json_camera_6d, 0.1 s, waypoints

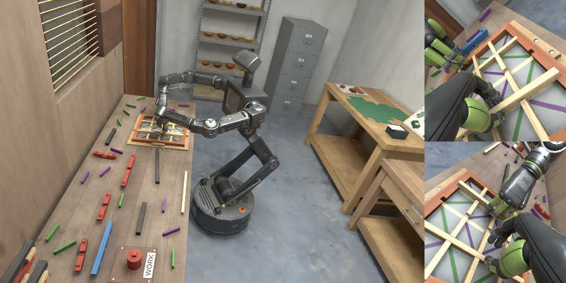R -323 -179 1819, -15 83 54, 2 55 -84, 21, tips 15 29 124, 24 64 125, 7 65 125, -10 40 66, -21 39 60. L -302 -55 1729, -15 83 54, 1 54 -84, 10, tips 15 -34 125, 24 -59 126, 6 -58 125, -10 -43 56, -22 -42 51. Base. Camera 984, 14 -83 -54
{"right": {"position": [-0.323, -0.179, 1.819], "rotation": [0.989, 0.116, 0.094, 0.015, 0.550, -0.835], "gripper": 0.021, "thumb": [0.015, 0.029, 0.124], "index": [0.024, 0.064, 0.125], "middle": [0.007, 0.065, 0.125], "ring": [-0.010, 0.040, 0.066], "little": [-0.021, 0.039, 0.060]}, "left": {"position": [-0.302, -0.055, 1.729], "rotation": [0.989, 0.118, 0.091, 0.012, 0.544, -0.839], "gripper": 0.010, "thumb": [0.015, -0.034, 0.125], "index": [0.024, -0.059, 0.126], "middle": [0.006, -0.058, 0.125], "ring": [-0.010, -0.043, 0.056], "little": [-0.022, -0.042, 0.051]}, "base": [0.000, 0.000, 0.000]}

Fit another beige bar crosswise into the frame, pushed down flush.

{"right": {"position": [-0.324, -0.179, 1.819], "rotation": [0.988, 0.123, 0.091, 0.010, 0.540, -0.841], "gripper": 0.021, "thumb": [0.015, 0.028, 0.125], "index": [0.024, 0.064, 0.125], "middle": [0.007, 0.065, 0.125], "ring": [-0.010, 0.040, 0.066], "little": [-0.022, 0.039, 0.060]}, "left": {"position": [-0.302, -0.056, 1.728], "rotation": [0.989, 0.118, 0.091, 0.013, 0.544, -0.839], "gripper": 0.013, "thumb": [0.015, -0.032, 0.125], "index": [0.024, -0.061, 0.126], "middle": [0.006, -0.061, 0.125], "ring": [-0.010, -0.043, 0.056], "little": [-0.022, -0.042, 0.051]}, "base": [0.000, 0.001, 0.000]}
